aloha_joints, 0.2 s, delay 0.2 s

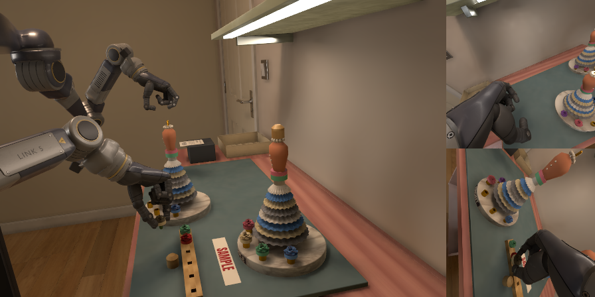R joints 80 58 -117 131 20 -62 15, 383 -177 928, 24 -26 -94, 74 67 0, 11, tips 15 28 124, 16 62 126, 7 45 63, -10 42 56, -22 41 51. L joints 75 57 -56 125 70 -93 38, 408 234 1102, 0 -34 -94, -100 0 0, 22, tips 17 -21 107, 17 -72 108, 6 -44 74, -10 -40 66, -21 -39 60. Torso joints 629. Base. Camera 422 -805 1245, 16 95 -27, 98 -19 -7
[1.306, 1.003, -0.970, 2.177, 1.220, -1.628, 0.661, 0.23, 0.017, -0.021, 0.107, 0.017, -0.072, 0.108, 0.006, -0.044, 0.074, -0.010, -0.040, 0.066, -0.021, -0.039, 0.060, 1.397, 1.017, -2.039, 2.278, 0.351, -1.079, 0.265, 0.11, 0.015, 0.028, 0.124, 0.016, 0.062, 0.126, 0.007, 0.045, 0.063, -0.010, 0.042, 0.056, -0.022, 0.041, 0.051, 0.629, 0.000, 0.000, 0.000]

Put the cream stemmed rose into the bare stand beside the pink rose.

[1.307, 1.002, -0.970, 2.178, 1.220, -1.627, 0.661, 0.23, 0.016, -0.021, 0.107, 0.016, -0.073, 0.108, 0.006, -0.044, 0.074, -0.010, -0.040, 0.066, -0.021, -0.039, 0.060, 1.132, 0.960, -2.012, 2.285, 0.371, -1.121, 0.195, 0.00, 0.016, 0.036, 0.122, 0.017, 0.053, 0.123, 0.007, 0.045, 0.063, -0.010, 0.041, 0.056, -0.021, 0.041, 0.052, 0.629, 0.000, 0.000, 0.000]
